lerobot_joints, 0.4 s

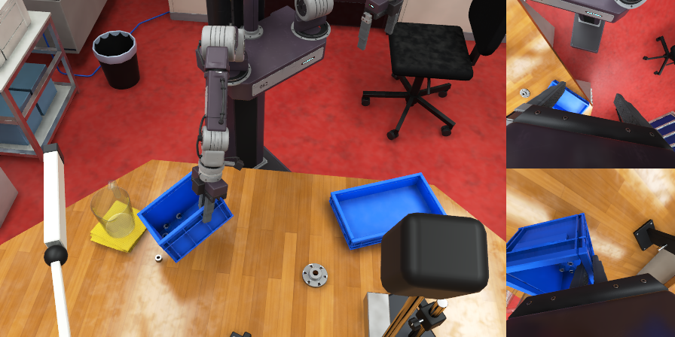R joints 41 45 83 -15 34 63, 434 -561 226, 14 -31 -94, 99 -3 16, 12. L joints -10 10 75 0 95 10, 385 129 495, 0 0 -100, 0 100 0, 110. Torso joints 797. Camera 1073 -893 1373, -48 38 -79, 62 78 0
{"right_j1.pos": 40.9, "right_j2.pos": 44.8, "right_j3.pos": 83.4, "right_j4.pos": -14.6, "right_j5.pos": 34.3, "right_j6.pos": 63.3, "right_grip.pos": 11, "left_j1.pos": -9.8, "left_j2.pos": 9.6, "left_j3.pos": 75.0, "left_j4.pos": 0.0, "left_j5.pos": 95.5, "left_j6.pos": 9.9, "left_grip.pos": 100, "t1.pos": 796.5}

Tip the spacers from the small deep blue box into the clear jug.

{"right_j1.pos": 49.6, "right_j2.pos": 40.7, "right_j3.pos": 77.6, "right_j4.pos": 1.7, "right_j5.pos": 43.9, "right_j6.pos": 57.5, "right_grip.pos": 1, "left_j1.pos": -9.7, "left_j2.pos": 9.5, "left_j3.pos": 75.1, "left_j4.pos": 0.0, "left_j5.pos": 95.4, "left_j6.pos": 9.7, "left_grip.pos": 100, "t1.pos": 796.7}
